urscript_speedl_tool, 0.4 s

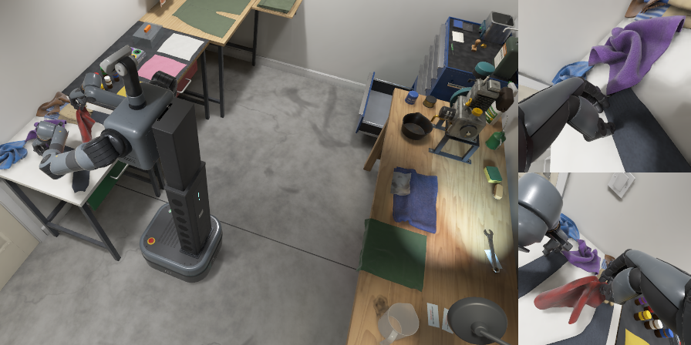R -841 1326 1348, -8 100 1, -97 -8 24, 0, tips 16 46 120, 25 59 124, 6 60 124, -13 55 121. L -1021 1512 1199, 12 99 -9, 95 -14 -29, 30, tips 17 -23 123, 26 -70 124, 6 -70 125, -15 -70 121. Base. Camera 1531, 5 80 59, 100 -6 0

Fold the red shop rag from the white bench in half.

speedl(in_tool([0.034, -0.011, -0.092, -0.05, -0.01, 0.03]), a=5) # right
rq_move(255) # right
set_thumb([0.000, 0.000, 0.000]) # right
set_index([0.000, 0.000, 0.000]) # right
set_middle([0.000, 0.000, 0.000]) # right
set_ring([0.000, 0.000, 0.000]) # right
speedl(in_tool([0.000, 0.000, 0.000, 0.00, 0.00, 0.00]), a=5) # left
rq_move(173) # left
set_thumb([0.000, 0.000, 0.000]) # left
set_index([0.000, 0.000, 0.000]) # left
set_middle([0.000, 0.000, 0.000]) # left
set_ring([0.000, 0.000, 0.000]) # left
set_base([0.000, 0.000, 0.000])
